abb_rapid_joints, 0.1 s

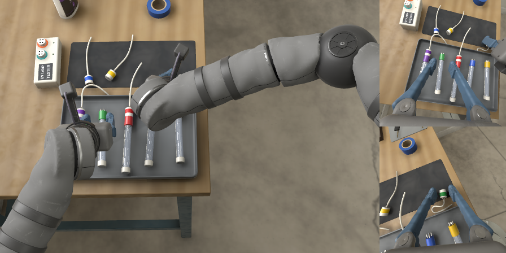R joints 84 -5 -115 69 86 -103 -26, 643 -1 22, 54 -41 -74, -60 -80 1, 33. L joints 41 50 -49 115 -158 83 7, 590 218 72, 55 -21 -81, -36 -93 1, 34. Camera 168 188 903, 36 -16 -92, -41 -91 0
T_ROB_R: MoveAbsJ [83.7,-4.7,-114.5,69.1,86.1,-103.2,-26.0], vmax, fine, tool0;
T_ROB_R: g_MoveTo 33.3;
T_ROB_L: MoveAbsJ [41.4,50.3,-48.8,114.5,-158.1,82.9,7.4], vmax, fine, tool0;
T_ROB_L: g_MoveTo 34.3;

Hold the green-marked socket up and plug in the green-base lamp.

T_ROB_R: MoveAbsJ [83.7,-4.3,-114.5,69.5,85.6,-102.6,-25.8], vmax, fine, tool0;
T_ROB_L: MoveAbsJ [41.8,50.0,-49.2,114.0,-158.7,83.5,7.4], vmax, fine, tool0;
